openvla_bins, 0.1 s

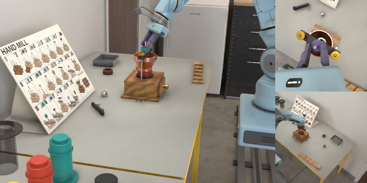R 27 -189 1511, -55 84 4, -43 -32 84, 27. Base. Camera 1312, 2 -94 -35

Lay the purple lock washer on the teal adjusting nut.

128 128 128 128 128 128 133 128 128 128
